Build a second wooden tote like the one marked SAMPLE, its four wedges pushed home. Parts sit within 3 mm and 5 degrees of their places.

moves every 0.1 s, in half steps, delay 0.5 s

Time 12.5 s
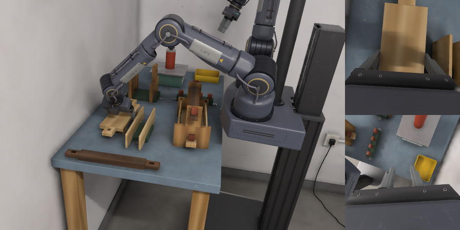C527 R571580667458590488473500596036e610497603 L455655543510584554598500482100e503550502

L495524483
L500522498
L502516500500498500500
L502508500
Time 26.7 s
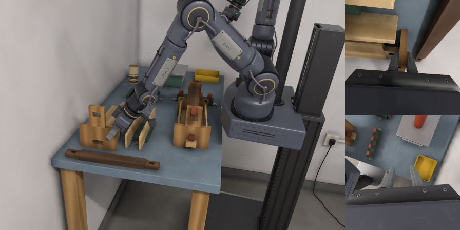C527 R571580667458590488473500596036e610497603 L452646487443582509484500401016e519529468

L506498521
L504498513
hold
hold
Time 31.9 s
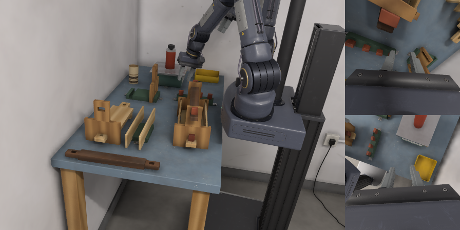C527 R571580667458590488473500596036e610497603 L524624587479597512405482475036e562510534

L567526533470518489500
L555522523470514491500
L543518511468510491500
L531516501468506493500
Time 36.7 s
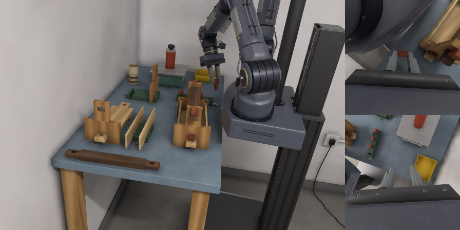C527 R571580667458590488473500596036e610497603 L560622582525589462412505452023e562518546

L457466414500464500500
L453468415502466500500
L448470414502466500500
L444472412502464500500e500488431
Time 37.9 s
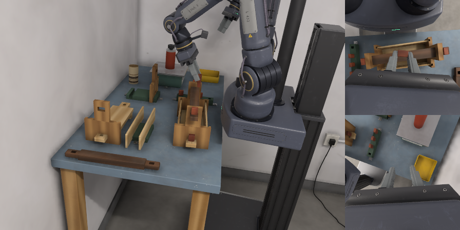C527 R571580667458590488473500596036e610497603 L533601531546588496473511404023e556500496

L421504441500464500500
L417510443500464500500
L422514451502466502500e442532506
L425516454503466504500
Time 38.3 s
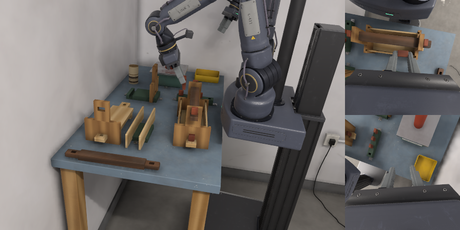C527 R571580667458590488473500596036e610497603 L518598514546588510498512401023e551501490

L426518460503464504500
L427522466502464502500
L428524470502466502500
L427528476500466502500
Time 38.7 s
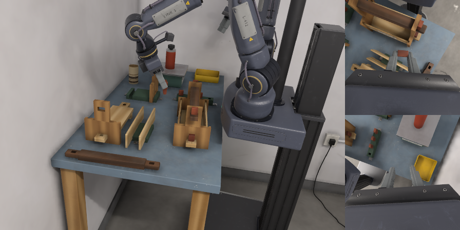C527 R571580667458590488473500596036e610497603 L498599499541588524528513405023e540506490

L429532480501464504500
L432536485503462504500
L437538491503462504500
L442540496501462504500
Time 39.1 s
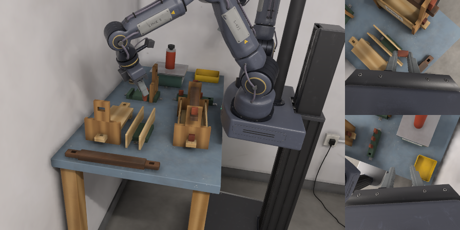C527 R571580667458590488473500596036e610497603 L483602491533588534549515414023e529514489

L447542501501464504500
L450544507501464504500
L455546508500462502500e479530508
L461544511500464502500e482526511
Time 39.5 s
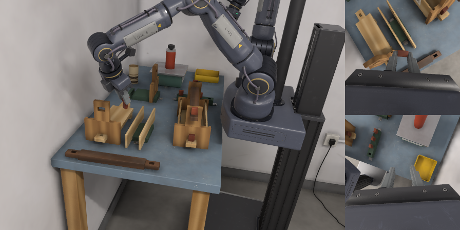C527 R571580667458590488473500596036e610497603 L467609486522588542569516430023e519524487

L468548514501468504500e484522511
L473552517501472504500e484522511
L481554518500478502500
L491554518500484502500
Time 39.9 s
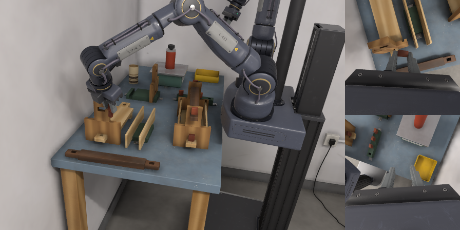C527 R571580667458590488473500596036e610497603 L453619486506588548587519455023e513531486

L499546516
L502534512
L503520506
hold
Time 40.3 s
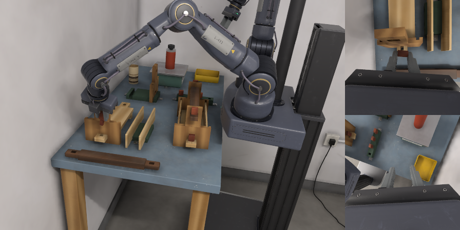C527 R571580667458590488473500596036e610497603 L445630489493587548595520477023e509536488

hold
L502498500
hold
hold
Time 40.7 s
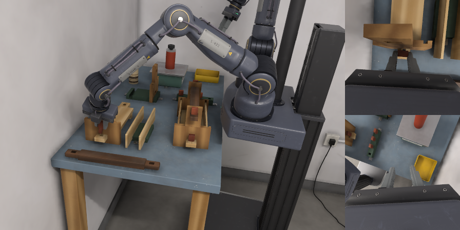C527 R571580667458590488473500596036e610497603 L444640493489587548596521484023e507541489

L500504502500498500500
L501508504
L503506504
L504502501
L506500501
L508500499
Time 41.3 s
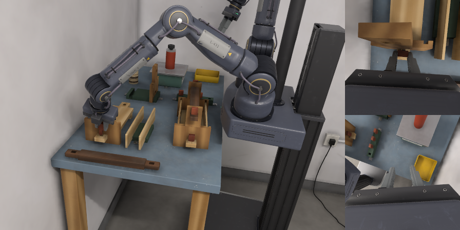C527 R571580667458590488473500596036e610497603 L444641493489587548596521484023e506541489

L508502499499500496500
L502504500498500490500
L498510500499500480500
L494514501497500474500
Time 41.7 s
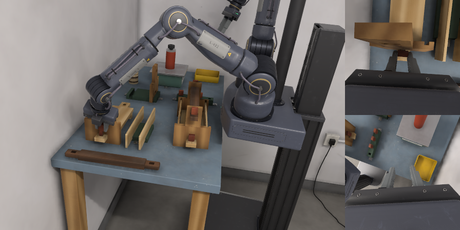C527 R571580667458590488473500596036e610497603 L444643494489587548597521485023e506542490

L492516501496500476500
L494518501495500485500
L498522500
L500520502
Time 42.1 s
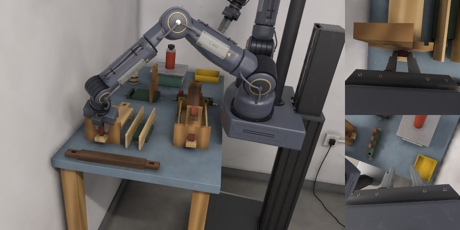C527 R571580667458590488473500596036e610497603 L445643494491588547597518485023e506542490

L502512500
hold
L502502498500500500500
hold
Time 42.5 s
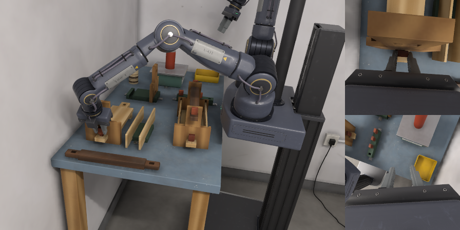C527 R571580667458590488473500596036e610497603 L443648494507589545599500484023e501553491

hold
L502502498500500500531
hold
hold
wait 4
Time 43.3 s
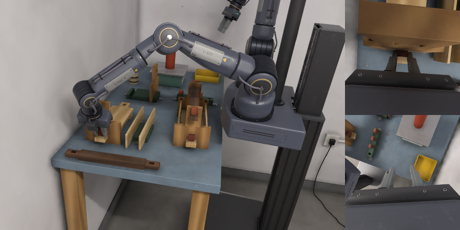C527 R571580667458590488473500596036e610497603 L443649494507589545599500484023e501555491

hold
L500494498
L499480492
L499464482
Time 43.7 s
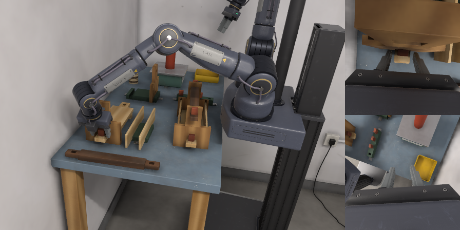C527 R571580667458590488473500596036e610497603 L443650494507589545599500484054e500555491

L500460478498500502500
L500464478495502507500
L499474484491508516500e513466516
L502484486484514523500
L504488487482518525500
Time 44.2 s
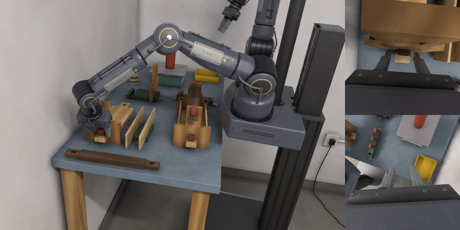C527 R571580667458590488473500596036e610497603 L443649494507589545599500484054e501555491

L505490485482518525500
L509492482482520527500
L513492481480522526500
L515492481480524524500
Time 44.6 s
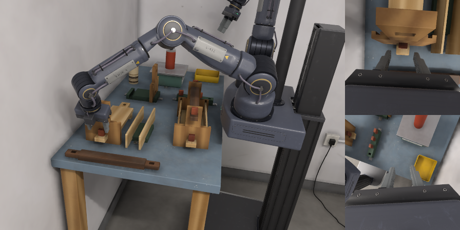C527 R571580666458590488473500596036e610497603 L442641489503591542598505482054e503548491

L517494483482524523500
L519494480482524523500
L523494478479524522500
L525494479479524520500
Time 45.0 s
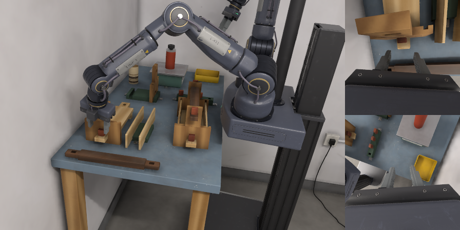C527 R571580667458590488473500596036e610497603 L443639487491595531593519469054e508538495

L525494479479526520500
L528494477479526518500
L532496476478526516500
L531496478478526516500
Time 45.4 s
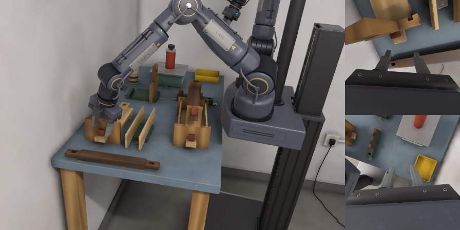C527 R571580667458590488473500596036e610497603 L446638482476595519579531447054e513530494

L530496476478528516500
L534498476480530514500
L535500478480528512500
L533500478480530512500
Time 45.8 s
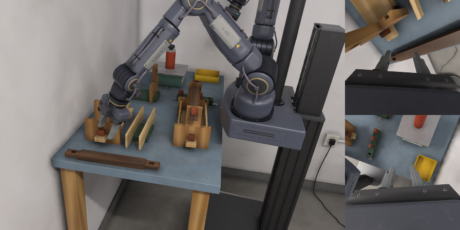C527 R571580667458590488473500596036e610497603 L452637477465593510563531429054e519523490

L533500480479532510500
L529500481479530510500
L526502483479532508500
L522504484481532505500
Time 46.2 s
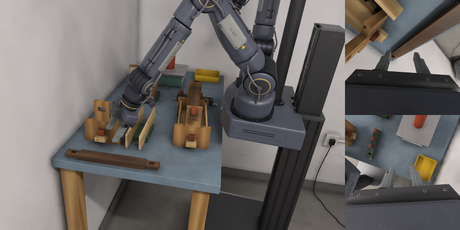C527 R571580667458590488473500596036e610497603 L457637473457590504546526415054e526518478

L520506486485532505500
L514510489488530502500
L507516493492528499500
L494526499498520498500
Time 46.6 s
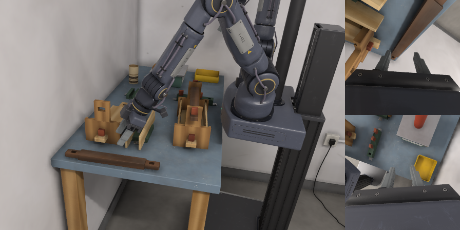C527 R571580667458590488473500596036e610497603 L465637468449586501520513403054e532518463

L486532502502510498500
L484532503502504498500
L486526502
L492514501
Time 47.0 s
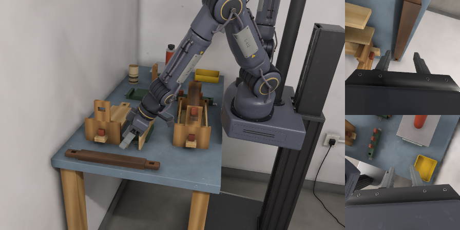C527 R571580667458590488473500596036e610497603 L468638465446584502499502400054e536520455

hold
hold
hold
hold
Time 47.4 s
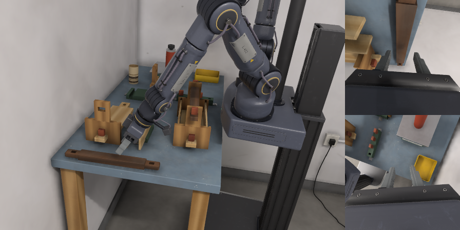C527 R571580666458590488473500596036e610497603 L466645465448585507486500401054e532526451

hold
hold
L502498502
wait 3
L496510501
L489522504
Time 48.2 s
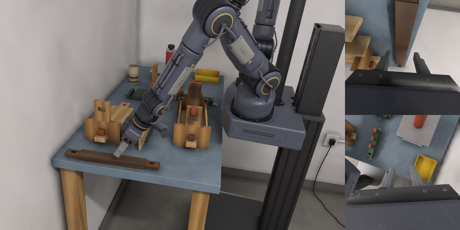C527 R571580667458590488473500596036e610497603 L465647465448585507486500401054e530528450

L483530505
L480532503
L482532503
L482530503
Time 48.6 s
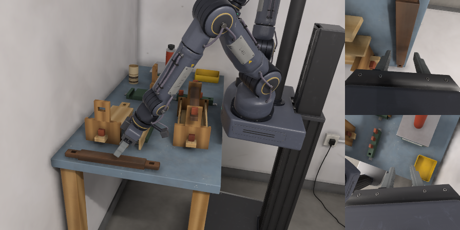C527 R571580667458590488473500596036e610497603 L465647466448585507486500401054e530528451

L486524502
L492518501
L496508501
hold
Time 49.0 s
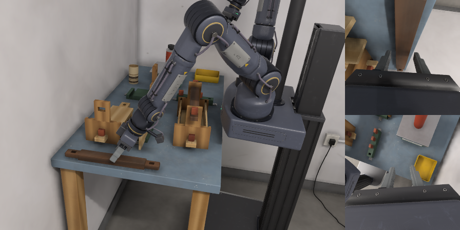C527 R571580667458590488473500596036e610497603 L461653467449585507486500401054e525533450

hold
hold
L502498500500502502460
L502498500500502502460
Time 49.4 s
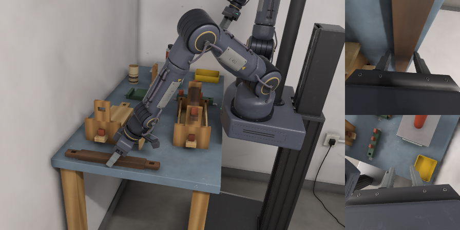C527 R571580667458590488473500596036e610497603 L458659467449585507486500401054e521539450

L502498498500500500460
hold
L500498500500500500460
L502498500500500500463
hold
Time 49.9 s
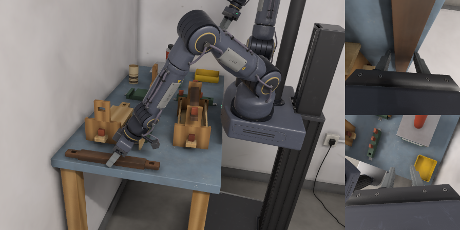C527 R571580667458590488473500596036e610497603 L457659467448585508486500401054e521539449

hold
R496500499500498500500
R485500495502492498500
R472500489505484495500
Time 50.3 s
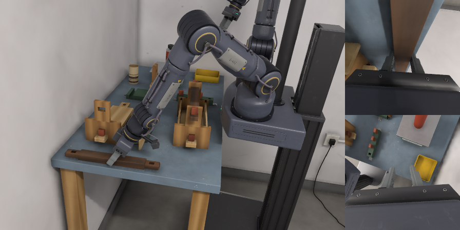C527 R571580666458590488473500596036e610497603 L457659467448585508486500401036e521539449

R461498486509478494500e498502500
R456500483511472494500
R456502481513468496500
R456504479514466498500
R455506477514466498500
R453508474512466500500
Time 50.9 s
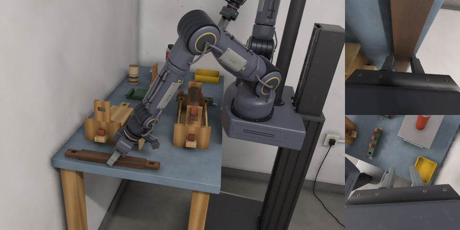C527 R568580666460591487469499595036e611497603 L457659467448585508486500401036e521539449

R450510470512466500500
R449514466512464500500 L502490500
R449516462512464500500 L502472500
R446518459513464502500 L502450502500502500500
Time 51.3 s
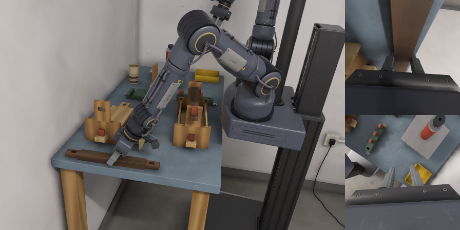C527 R557581661467594488446492584036e611498605 L457659467448585508486500401036e521539449

R446520457513466502500 L503434504500506500500
R442524449513464502500 L501418506500514500500
R442526445513464502500 L501404508500522500500
R443528443511464502500 L502396512500526500500
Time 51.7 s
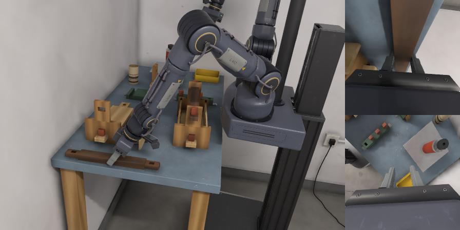C527 R546583655471595488426486566036e613499609 L457659467448585508486500401036e521539450

R441530439511466504500 L501392518500528500500
R440532435513466504500e460536574 L499394527500530500500e550452520
R439534431513464504500 L497400531500530502500e542460521
R439536429511464506500 L498408537500528502500e537470516
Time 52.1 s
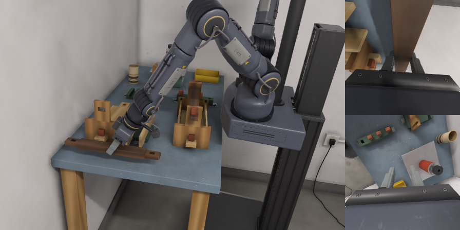C527 R533588645474596490411480542036e613501618 L457645468449585510480500402036e528528453

R438538426511464506500 L499418541500528500500e529478513
R440538425513466506500 L500430547502526500500
R440538421513466506500 L497436555502526500500
R443538421513466506500 L497448562500528500500
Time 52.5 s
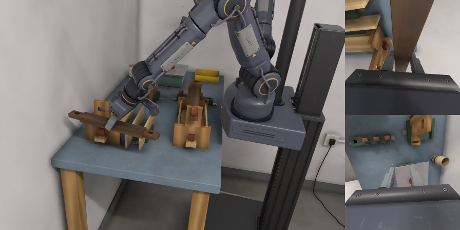C527 R520595632475596492404476515036e607508633 L457623471452586520460500408036e540516457

R445540420513466506500e404538495 L496456570500530500500
R445540420513466506500e404542486 L495468576500530502500
R445540420514466508500e406540476 L496476580500530502500
R447540420516466507500e411536465 L495486586500530500500
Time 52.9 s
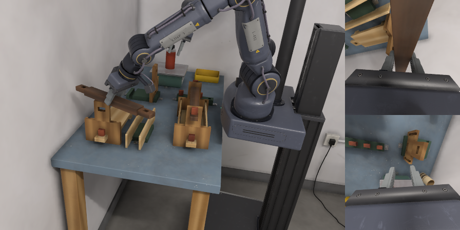C527 R506603616473596494405473487036e590516643 L457605480458585530442500418036e546511460

R452538421516466507500e415536458 L496498592500532500500
R454538423516466507500e423536453 L495510598502534500500
R457538426516466507500e432534449 L494520603502534500500
R459536430516468509500e438534446 L495530600500536502500
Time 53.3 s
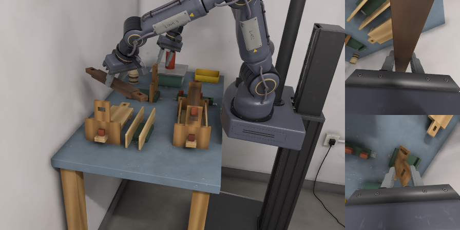C527 R493612599471596496413472460036e570524642 L456596495465585538426500433036e545510462

R464532433516468509500e446534447 L496536596500538502500
R467532437518468509500e450534446 L497540588500538500500
R468530443518468509500 L497542576500536500500
R472528444518468509500 L499542565500536502500
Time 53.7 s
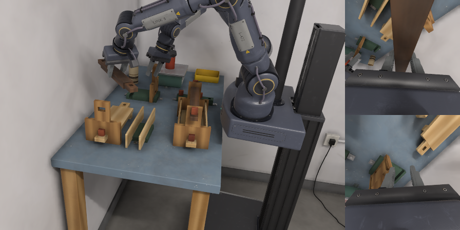C527 R482621582467594499427474436036e551532633 L454596515476585546412500453036e537513466

R475526450518468509500 L501542553500536502500
R478526455520470511500 L501540538500534500500
R479526459520472513500 L500540522500528500500
R480524465519476513500 L501542508500520500500
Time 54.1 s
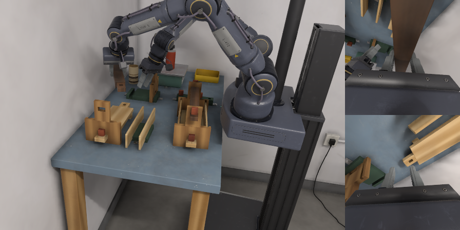C527 R474628568462593502444479420036e539539621 L453603533487586550403500476036e523522473

R483520474517480513500 L501544494500510500500
R485524486512486512500 L502542489
R487536496 L500532490
R488540502e485538496 L501518494
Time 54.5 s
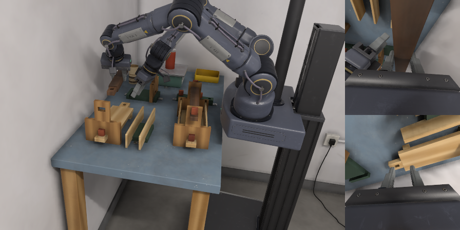C527 R468635557456590505466488407036e532545609 L452612546501586552400500503036e513533479

R491538506 L502506498
R494530503
R498520502
R502510500
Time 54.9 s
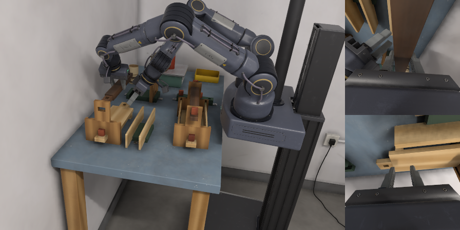C527 R463641550446583509484500401036e528548600 L452623547508585551401500515036e508540480

hold
hold
L499498496
L498496490502502500500
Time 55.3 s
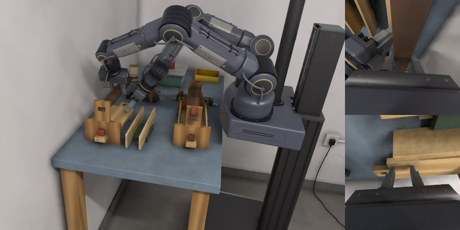C527 R460650550445583509484500401036e526555599 L451626546508586551401500515036e507541479

L498496488
L498498488
L500498486
L499498482
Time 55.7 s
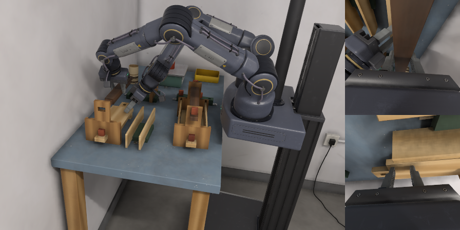C527 R460650550445583509484500401036e526555599 L452626546508586551401500515036e507541480

L498496476
L496498466
L496496464
L496498466
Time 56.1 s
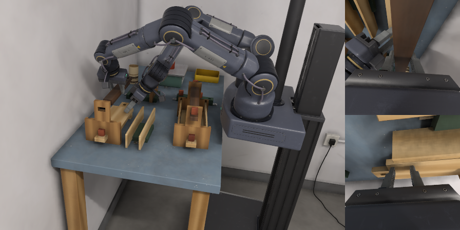C527 R460650550445583509484500401036e526555599 L451626544509585552401500516036e507542478

L497498472
L500498476
L500498486
hold
